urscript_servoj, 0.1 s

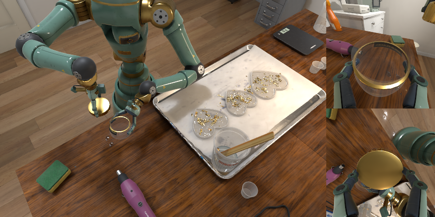R joints 96 19 -83 92 90 -96 -118, 418 -1 180, 1 0 -100, -98 -19 -1, 66, tips 0 -40 97, 0 37 97. L joints 19 36 -34 122 8 -39 121, 448 74 106, 85 -44 -29, -46 -89 0, 71, tips 0 42 97, 0 -39 97. Torso joints 308. Camera 865 295 818, -59 -9 -80, -15 99 -1
servoj([1.6791, 0.3362, -1.4530, 1.6041, 1.5638, -1.6800, -2.0633]) # right
rq_move(52) # right
set_thumb([0.000, -0.040, 0.097]) # right
set_index([0.000, 0.037, 0.097]) # right
servoj([0.3248, 0.6370, -0.5973, 2.1311, 0.1358, -0.6765, 2.1068]) # left
rq_move(38) # left
set_thumb([0.000, 0.042, 0.097]) # left
set_index([0.000, -0.039, 0.097]) # left
set_torso([0.308])

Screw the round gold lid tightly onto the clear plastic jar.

servoj([1.6803, 0.3728, -1.4446, 1.5885, 1.5614, -1.6962, -2.4233]) # right
rq_move(98) # right
set_thumb([0.000, 0.008, 0.081]) # right
set_index([0.000, -0.021, 0.063]) # right
servoj([0.3762, 0.5975, -0.6856, 2.1140, 0.1790, -0.6601, 2.0445]) # left
rq_move(84) # left
set_thumb([0.000, -0.006, 0.084]) # left
set_index([0.000, 0.022, 0.066]) # left
